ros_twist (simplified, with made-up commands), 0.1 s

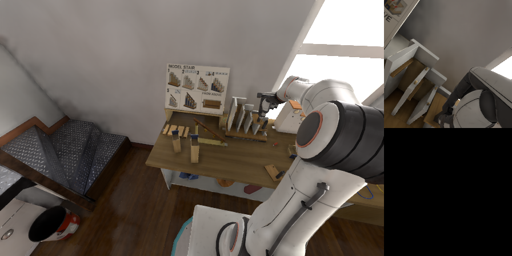R 706 -142 208, 3 -3 -100, 100 -4 3, 0, tips 21 50 176, 23 79 178, 9 64 89, -15 60 80, -31 60 72. Base. Camera 21 170 718, 69 13 -71, 18 -98 0

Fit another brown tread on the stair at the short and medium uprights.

twist: {linear: {x: 0.012, y: 0.019, z: -0.021}, angular: {x: 0.00, y: 0.00, z: 0.00}}
gripper: {position: 0.000}
thumb: {thumb_x: 0.000, thumb_y: 0.000, thumb_z: 0.000}
index: {index_x: 0.000, index_y: 0.000, index_z: 0.000}
middle: {middle_x: 0.000, middle_y: 0.000, middle_z: 0.000}
ring: {ring_x: 0.000, ring_y: 0.000, ring_z: 0.000}
little: {little_x: 0.000, little_y: 0.000, little_z: 0.000}
cmd_vel: {linear: {x: 0.000, y: 0.000}, angular: {z: 0.00}}
